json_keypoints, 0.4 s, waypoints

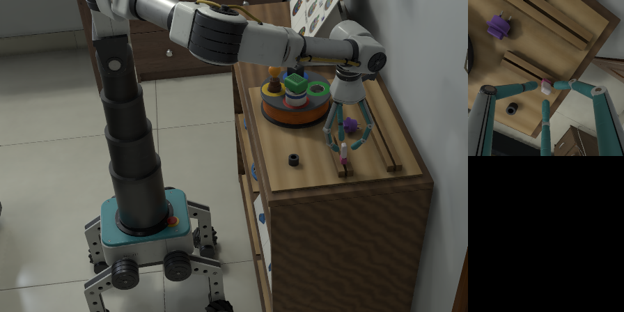R 546 -405 91, 0 0 -100, -4 -100 0, 35, tips 0 -24 199, 20 12 199, -21 12 199. Base. Camera 113 -1674 1174, 9 76 -64, 99 -16 -5
{"arm": {"points": [545.8, -404.9, 210.8, 546.9, -378.1, 90.7, 544.6, -432.8, 90.9], "thumb": [0.0, -24.2, 199.2], "index": [20.2, 11.7, 199.2], "middle": [-20.7, 11.7, 199.3]}, "base": [0.0, 0.0, 0.000]}

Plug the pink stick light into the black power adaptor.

{"arm": {"points": [545.1, -404.7, 189.3, 546.3, -377.9, 69.1, 544.1, -432.6, 69.4], "thumb": [0.0, -24.3, 199.2], "index": [20.5, 11.9, 199.2], "middle": [-21.0, 11.9, 199.4]}}
